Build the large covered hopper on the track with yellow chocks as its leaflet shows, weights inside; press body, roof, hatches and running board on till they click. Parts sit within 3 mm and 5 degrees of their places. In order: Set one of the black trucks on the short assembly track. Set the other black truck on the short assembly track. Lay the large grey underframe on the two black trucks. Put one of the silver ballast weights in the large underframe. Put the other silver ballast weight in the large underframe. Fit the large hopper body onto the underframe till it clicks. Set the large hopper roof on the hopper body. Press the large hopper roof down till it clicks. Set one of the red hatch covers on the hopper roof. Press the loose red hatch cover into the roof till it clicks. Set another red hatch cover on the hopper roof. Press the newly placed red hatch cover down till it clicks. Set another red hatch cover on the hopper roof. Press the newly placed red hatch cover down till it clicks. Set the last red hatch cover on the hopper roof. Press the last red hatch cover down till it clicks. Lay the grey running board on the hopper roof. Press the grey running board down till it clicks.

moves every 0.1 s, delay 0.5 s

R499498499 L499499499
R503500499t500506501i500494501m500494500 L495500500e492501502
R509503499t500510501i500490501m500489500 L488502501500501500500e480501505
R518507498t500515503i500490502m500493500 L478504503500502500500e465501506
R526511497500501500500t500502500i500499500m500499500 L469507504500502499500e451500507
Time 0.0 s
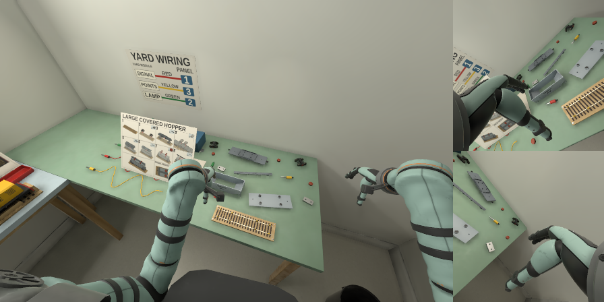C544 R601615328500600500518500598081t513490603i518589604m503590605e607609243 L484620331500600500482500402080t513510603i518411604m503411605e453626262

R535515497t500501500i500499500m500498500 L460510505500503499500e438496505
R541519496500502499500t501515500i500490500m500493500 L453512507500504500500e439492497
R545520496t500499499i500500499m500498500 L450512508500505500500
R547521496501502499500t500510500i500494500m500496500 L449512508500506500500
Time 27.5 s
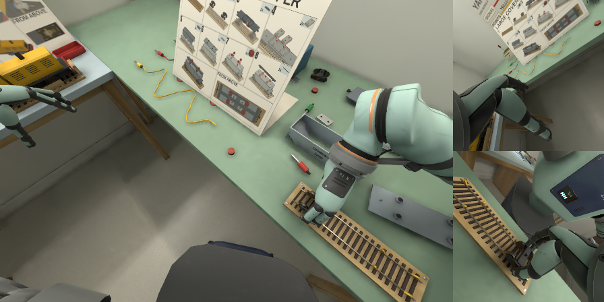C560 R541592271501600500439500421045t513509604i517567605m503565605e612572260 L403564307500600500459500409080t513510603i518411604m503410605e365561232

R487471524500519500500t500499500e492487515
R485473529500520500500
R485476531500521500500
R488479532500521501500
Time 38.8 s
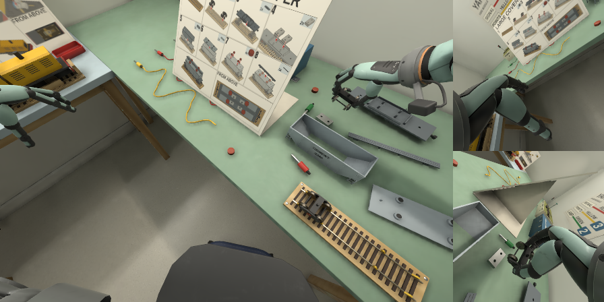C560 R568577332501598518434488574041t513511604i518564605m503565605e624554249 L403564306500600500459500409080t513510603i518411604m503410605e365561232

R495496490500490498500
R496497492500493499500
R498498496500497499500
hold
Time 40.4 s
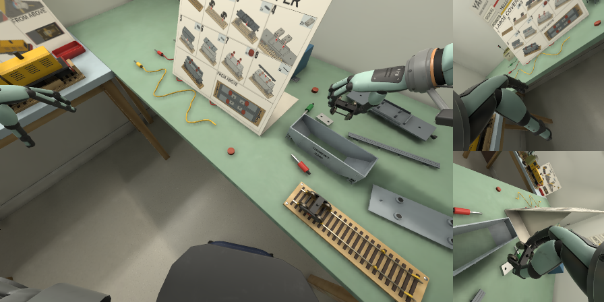C560 R563575323501598520413491549041t513511604i518564605m503565605e625553248 L403564306500600500459500409080t513510603i518411604m503410605e365561232

R492496487500488498500
R491496486500488497500
R490496485500487497500
R490497483500487497500
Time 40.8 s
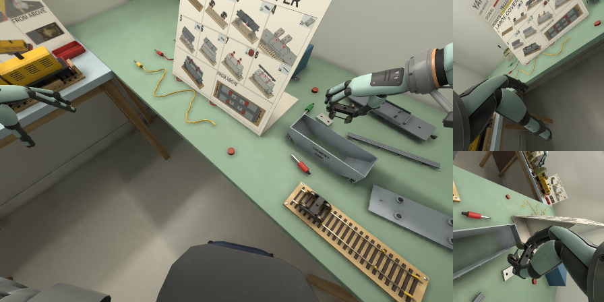C560 R560574319502598521407494536041t513511604i518564605m503565605e625553248 L403564306500600500459500409080t513510603i518411604m503410605e365561232

R491497480500486497500
R492497478500485497500
R494498477500485497500
R498500475500484496500
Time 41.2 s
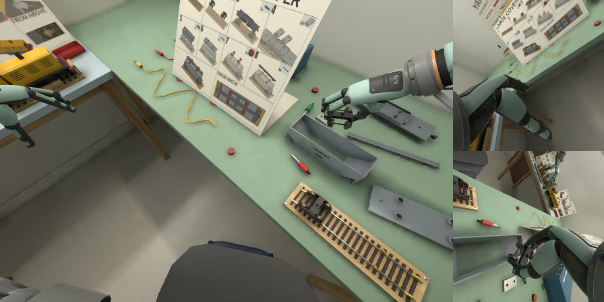C560 R557573313502598522402498518041t513511604i518564605m503565605e624552250 L403564306500600500459500409080t513510603i518411604m503410605e365561232

R503501473500483496500
R507501472499483496500
R510501472499483496500
R512501472499483497500
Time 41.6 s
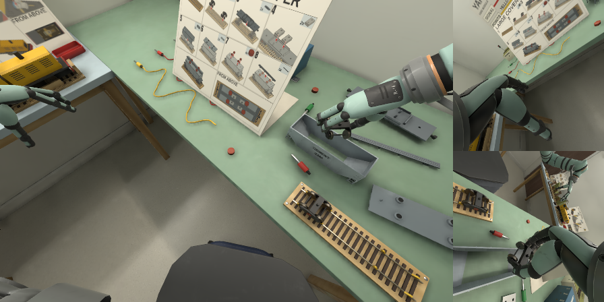C560 R552572305502597523400503497041t513511604i518564605m503565605e624551251 L403564306500600500459500409080t513510603i518411604m503410605e365561232

R511502474498484497500
R508502477498485497500
R506503482499488497500
R503504486499490498500
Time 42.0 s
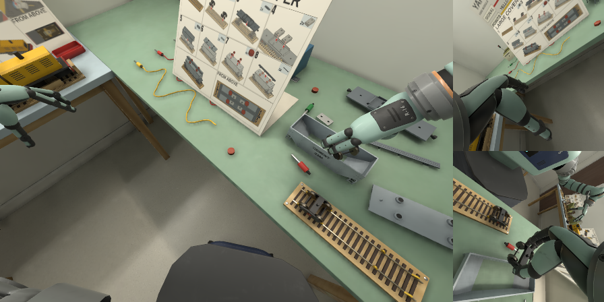C560 R554573293502597523406510469041t513511604i518564605m503565605e626549246 L403564306500600500459500409080t513510603i518411604m503410605e365561232

R500505491499493498500
R498505495499495499500
R498503498
hold
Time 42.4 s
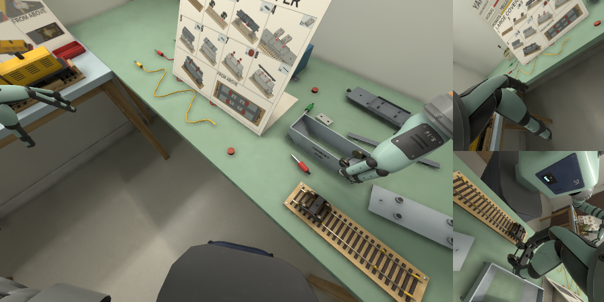C560 R557574283501597523415513449041t513511604i518564605m503565605e628547242 L403564306500600500459500409080t513510603i518411604m503410605e365561232

hold
hold
B499500497
B497499488
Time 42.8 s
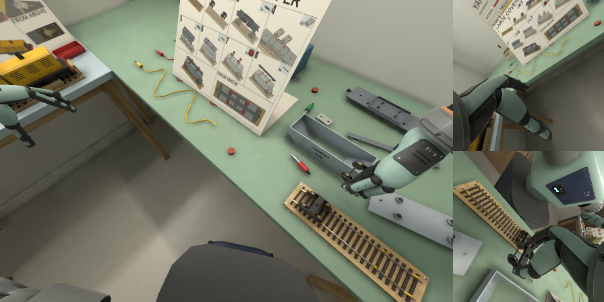C560 R558577279501598522422514439041t513511604i518564605m503565605e628548242 L403564306500600500459500409080t513510603i518411604m503410605e365561232

B495497475
B492496462
B489496451
B487495441
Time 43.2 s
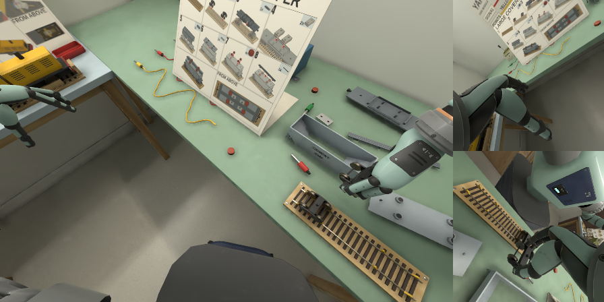C560 R557577279501598522422514439041t513511604i518564605m503565605e628548242 L403564306500600500459500409080t513510603i518411604m503410605e365561232

B486494434
B485494429
B484494426
B484493426
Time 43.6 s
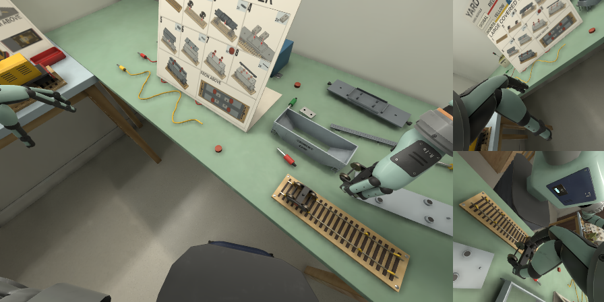C560 R557577279501598522422514439041t513511604i518564605m503565605e628548242 L403564306500600500459500409080t513510603i518411604m503410605e365561231

B485494429
B486494433
B487495441
B489496451
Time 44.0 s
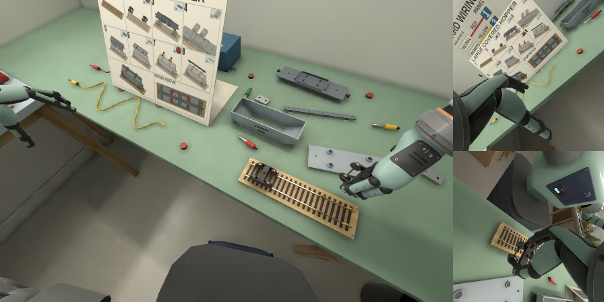C560 R557577279501598522422514439041t513511604i518564605m503565605e628548242 L403564306500600500459500409080t513510603i518411604m503410605e365561232

B492496461
B494497474
B497499487
hold
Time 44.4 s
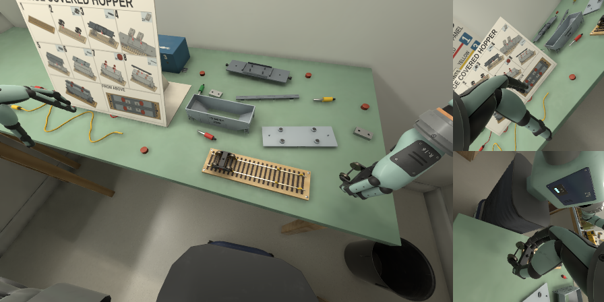C560 R557577279501598522422514439041t513511604i518564605m503565605e626548246 L403564306500600500459500409080t513510603i518411604m503410605e363561230

hold
hold
hold
hold
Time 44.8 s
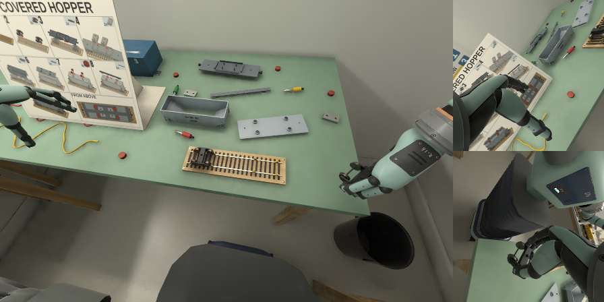C560 R557577280500598522422514439041t513511604i518564605m503565605e627548243 L403564307500600500459500409080t513510603i518411604m503410605e364561232

hold
hold
R499497500500502500500
R497496501499505500500
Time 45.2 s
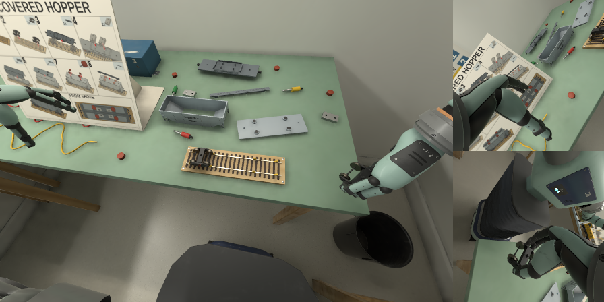C560 R557577279501598522422514439041t513511604i518564605m503565605e628548242 L403564306500600500459500409080t513510603i518411604m503410605e365561232

R493495504498509500500
R490495508497512500500
R488495510497514500500
R486495510498516501500
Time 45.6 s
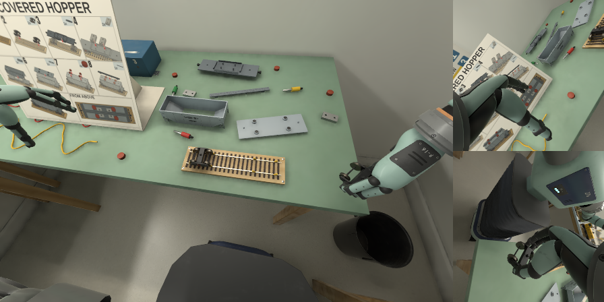C560 R557577279501598522422514439041t513511604i518564605m503565605e628548242 L403564306500600500459500409080t513510603i518411604m503410605e365561232

R486495510498518501500
R486495509497518500500
R487495508497518500500
R488496508498518500500
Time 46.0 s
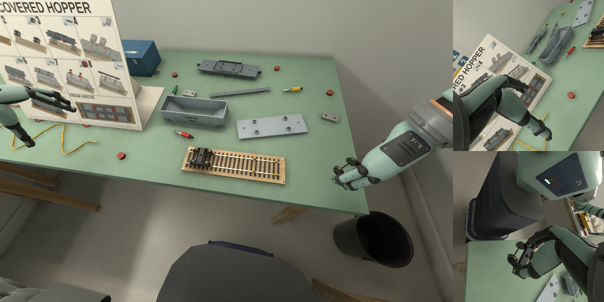C560 R553576283505598517412512454041t513511604i518564605m503565605e626548247 L403564306500600500459500409080t513510603i518411604m503410605e365561232

R489496507499518500500
R490496506499518500500
R490495506499518500500
R490496507498518500500
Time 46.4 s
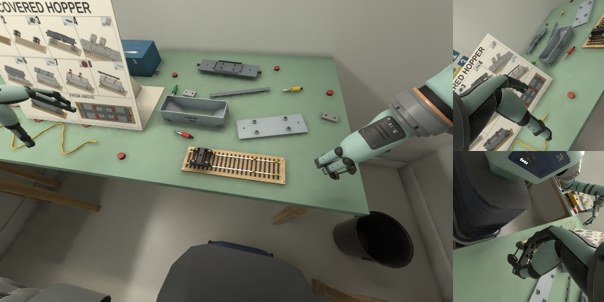C560 R548574287508599511404511476041t513511604i518564605m503565605e624547251 L403564306500600500459500409080t513510603i518411604m503410605e365561232

R490496507498517500500
R491495507499517500500
R491495506500518500500
R490494506500518500500
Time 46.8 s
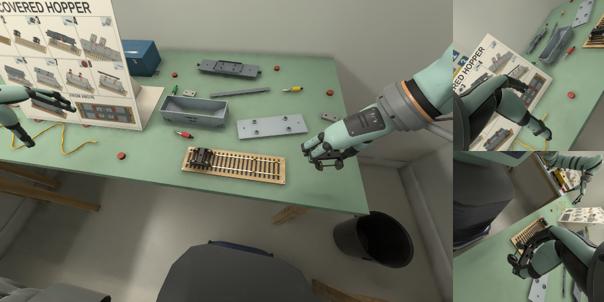C560 R543573290511599506401511503041t513511604i518564605m503565605e622545254 L403564306500600500459500409080t513510603i518411604m503410605e365561232

R489493507499518500500i499486497m501492499
R489494508499518500500
R487495507500518500500
R486497504501518499500
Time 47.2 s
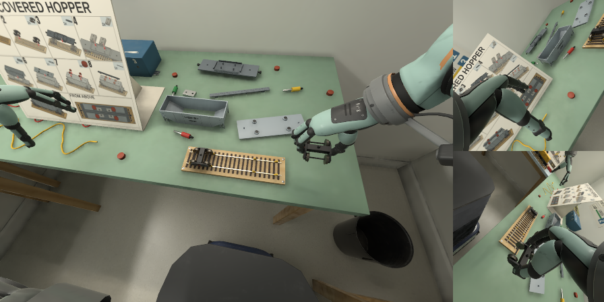C560 R538572293512599500405512529041t513511604i518564605m503565605e620542258 L403564306500600500459500409080t513510603i518411604m503410605e365561232

R486501502501518499500
R488505500500518500500
R491508497500518500500
R493510495501518500500
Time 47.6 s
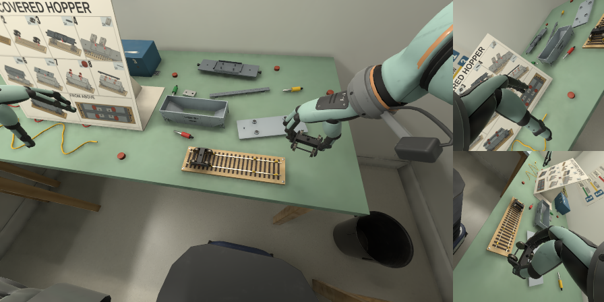C560 R533570297512599494417513554041t513511604i517564605m504565606e616538263 L403564306500600500459500409080t513510603i518411604m503410605e365561232

R494509496501518499500
R494508498501518499500
R493507499501518499500
R492507500501517499500
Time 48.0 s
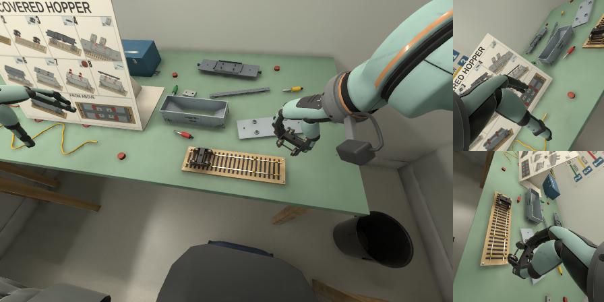C560 R527572298511599491438514577041t513511604i517564605m504565606e609532270 L403564306500600500459500409080t513510603i518411604m503410605e365561232

R492507501501518499500
R491507502502518499500e479494514
R491507502503518500500e477495513
R492508500503517500500e477495512
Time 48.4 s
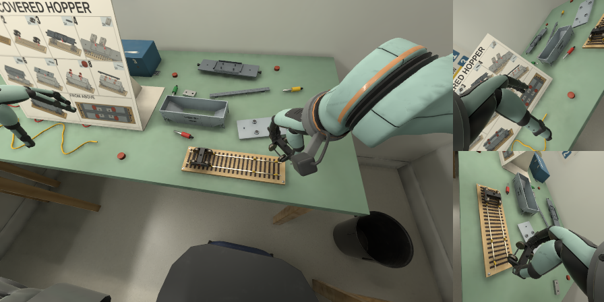C560 R524576297510599490458514590041t513511604i517564605m504565606e605530273 L403564306500600500459500409080t513510603i518411604m503410605e365561232

R493508497504516501500e479494510
R495508494506514502500
R498507492506511503500
R500507491505508503500
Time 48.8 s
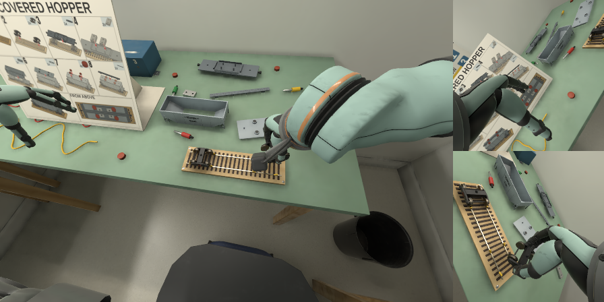C560 R520580298508599489484512598041t513511604i517564605m504565606e596526279 L403564306500600500459500409080t513510603i518411604m503410605e365561232

R502507492504506503500
R502506495503504502500
R501503497
hold
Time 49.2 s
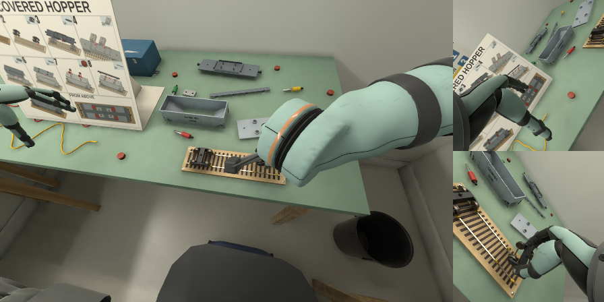C560 R517584297504600494507505600041t513511604i517564605m504565606e587523283 L403564306500600500459500409080t513510603i518411604m503410605e365561232

hold
R500500498501500499500
R500502498501501498500
R500504499
